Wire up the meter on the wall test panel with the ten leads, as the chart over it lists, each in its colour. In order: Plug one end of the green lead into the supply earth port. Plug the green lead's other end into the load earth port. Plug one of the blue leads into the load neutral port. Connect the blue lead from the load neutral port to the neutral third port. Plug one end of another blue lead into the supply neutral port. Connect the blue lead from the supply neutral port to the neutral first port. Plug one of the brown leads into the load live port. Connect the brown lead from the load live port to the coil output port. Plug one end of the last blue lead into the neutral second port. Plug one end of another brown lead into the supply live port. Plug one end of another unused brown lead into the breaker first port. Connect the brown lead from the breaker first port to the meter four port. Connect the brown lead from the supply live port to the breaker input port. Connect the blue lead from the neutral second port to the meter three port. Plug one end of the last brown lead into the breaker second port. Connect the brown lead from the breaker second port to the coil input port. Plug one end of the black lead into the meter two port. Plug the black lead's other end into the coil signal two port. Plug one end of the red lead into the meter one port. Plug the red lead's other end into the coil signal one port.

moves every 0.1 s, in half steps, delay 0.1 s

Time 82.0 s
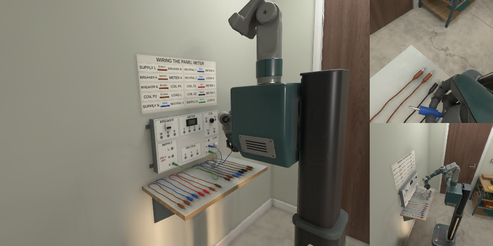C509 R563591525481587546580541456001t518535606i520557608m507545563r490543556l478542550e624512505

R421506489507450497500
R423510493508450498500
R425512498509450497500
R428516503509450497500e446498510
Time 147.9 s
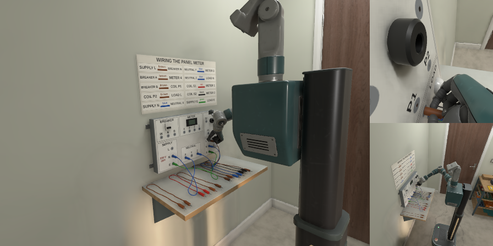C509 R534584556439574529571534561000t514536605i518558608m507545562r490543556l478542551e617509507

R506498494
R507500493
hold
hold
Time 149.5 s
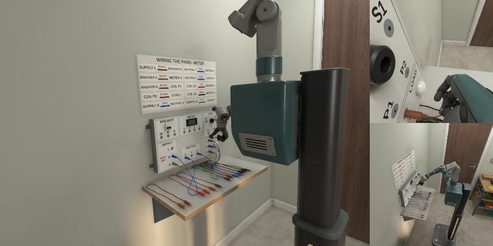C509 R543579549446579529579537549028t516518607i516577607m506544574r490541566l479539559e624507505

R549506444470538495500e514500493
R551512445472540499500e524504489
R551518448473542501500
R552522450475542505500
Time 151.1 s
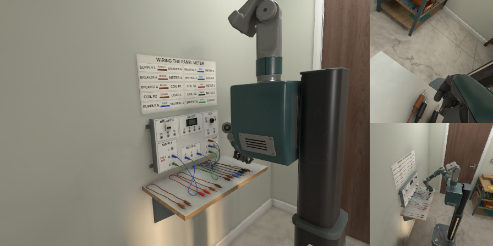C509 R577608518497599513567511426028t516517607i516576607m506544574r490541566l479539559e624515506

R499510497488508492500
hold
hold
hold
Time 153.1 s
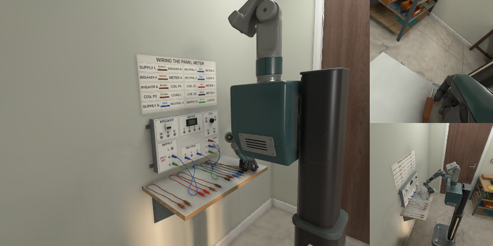C509 R587622520502600503563501422027t515518606i516576607m506544574r490541566l479539559e622523506

R514486507t502508500i501492500
R503472499501502498500t501506500i500498500
R496468495504512498500t501509498i501492497m500500498r500500498l500501499
R496472495508522496500t500499500i500496500m500500501r500500501l500500501
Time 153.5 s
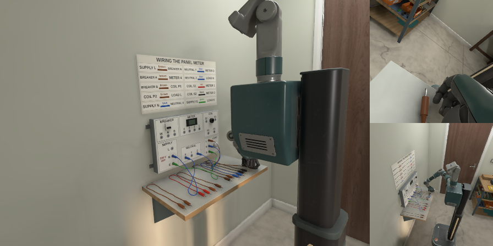C509 R590619522502600503562501422019t517524606i517571608m506544574r490541566l479539559e625522505

R499480497512536493500t500498500i500496501m500500501r500500501l500500501
R500484500513546492500t500499501i500498502
R503488502512550489500t500503500
R505490503513552487500t500502500i500497499
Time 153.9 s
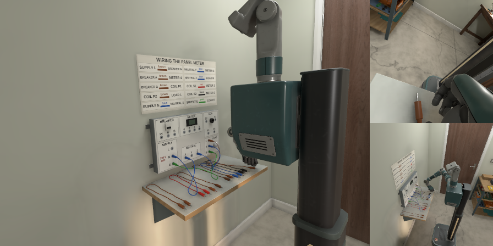C509 R590614522509599509541505409016t517525606i517567608m506544574r490541566l479539560e628520503

R504492505510552488500t501511496i502489495m500500497r500500498l500500498
R506492506506552487500t501501500i500501500m499500500r500499500l501500500
R506494506503552485500i499503501m500500501e496498502
R507496504499552483500t500496502r500500501l500500501e489498505
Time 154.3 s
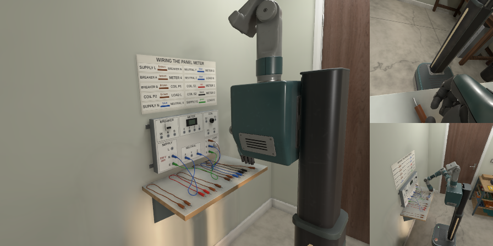C509 R592613524522597511504510401005t517532604i518560605m506544573r490540565l479539559e630520503

R506498506494552484500
R506500509491552485500
R503502509487550484500
R501502510481546485500
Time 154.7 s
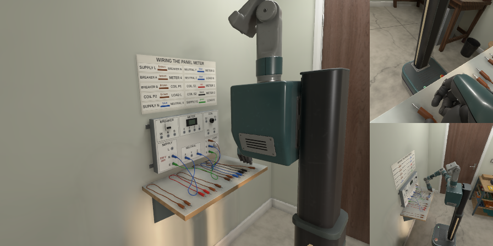C509 R594612526536593496466509406011t518528606i517565607m506544575r490540566l478539560e627521504

R500504507479542488500
R501504506479534491500
R502500501487518494500
R499498497497506498500
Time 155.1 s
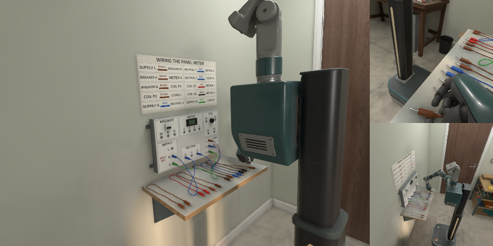C509 R594613527540587470439501421011t518528606i517565607m506544575r490540566l478539560e621526506

hold
hold
R499508490
R497518483
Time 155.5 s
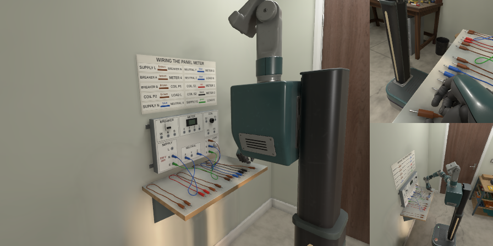C509 R594613527540586468437500423011t518528606i517565607m506544575r490540566l478539560e620527506

R496522481
R496522481500502500500
R497522486
R500522493
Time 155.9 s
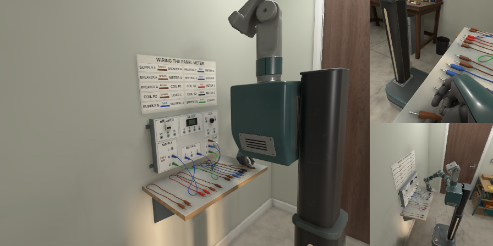C509 R593617524540586467436500423011t518528606i517565607m506544575r490540566l478539560e621528506

R499518497
R499512497t500503500i500498500
R499506497t500505500i501495500
R501504496
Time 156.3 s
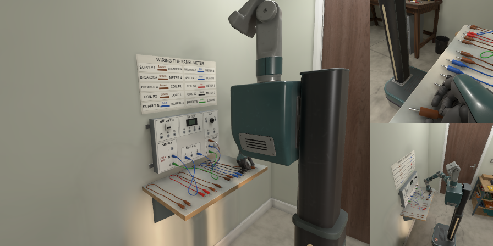C509 R593622523540586467436500423011t518529606i518565607m506544575r490540566l478539560e619531506

Ri500495500
Ri500496500
Rt499502500i500496500
Rt499498500i500496500
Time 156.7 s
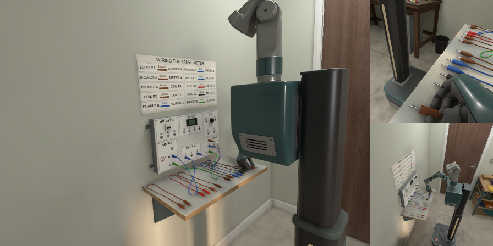C509 R593622523540586467436500423004t519532606i518559607m506544575r490540566l478539560e619531506

Rt500503498i501496498m500500499r500500499l500500499
R501502498t500511495i502491495m500500497r500500497l501500497
Rt501517492i503486492
Rt501518491i503485491m500500497r500500497l501501497
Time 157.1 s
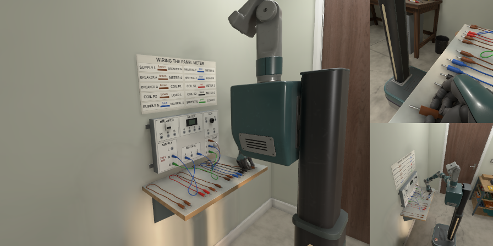C509 R593622523539586467436500423002t519533605i519557607m507544573r490540565l479539559e619531506

R501498496i503484491m500500497r500500497l501501497
Rm500500497r500500497
Rt501518491m500500497r500500497l500500498
Rt501516491i503485491m500500497r500500497l500500498
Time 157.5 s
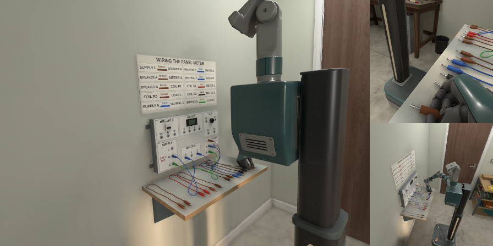C509 R593622523539586467436500423000t518535605i519556607m507544569r490540561l479540555e619531506

Rt502518490i504484490m500500497l500500498
Rt502521488i504481488m500500497r500501498l500501498
R499490497m500500497
R501480496t503523485i505479485m500501498r499501499l500501499
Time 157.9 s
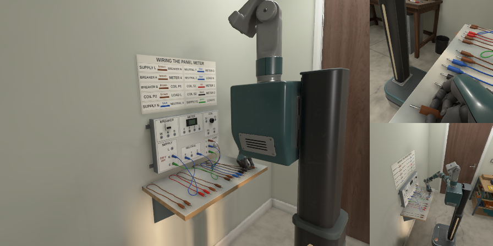C509 R593622523540586467436500423000t518535606i519556607m507544565r491540558l479540552e619531506

R501470496503496499500t502520488i504481488m500501498r499501499l500501499
R502464494507492500500t502515491i503485491m500501498r500501498l500501498
R497462493513484499500t501511494i502489494m500501498r500501498
R496460492520476499500r500501499
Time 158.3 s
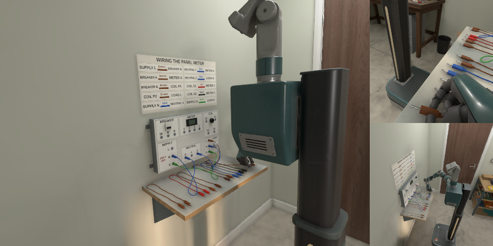C509 R593616523541587471439502421000t518535606i519556608m507545563r490541556l478542551e623527505

R494458494524468499500r499502500
R494456494526460500500e524462492
R491456496525454502500
R489456498524452504500
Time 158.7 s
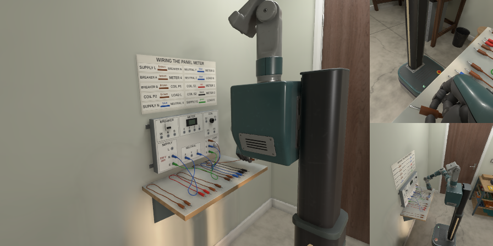C509 R593608523544589496459517410001t518535606i519556608m507546561r490543556l478542550e629519503

R489456502521452504500
R486456503518450505500m500500501l500500501
R485458505514448507500
R484460506512448508500
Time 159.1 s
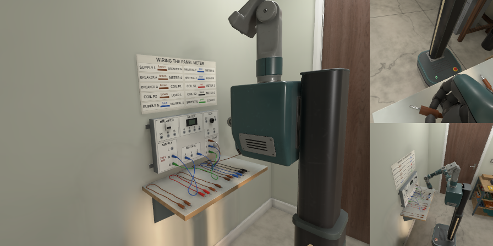C509 R590599525537589526492531405001t518535606i519556608m507546562r489543556l478542550e633514501

R482460510510448507500
R480462513508446505500
R478464515507446504500
R477464516505446503500e501484498
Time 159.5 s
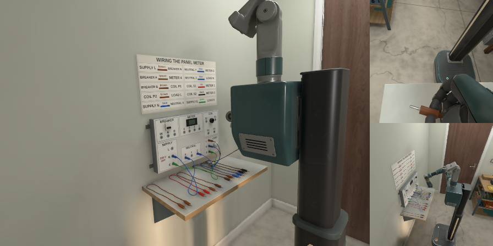C509 R585590529517588544528538412001t518535606i519556608m507546562r489544556l478542551e636512500

R475466517505446503500
R473470518504446501500
R472472520504446498500
R473474523504446498500
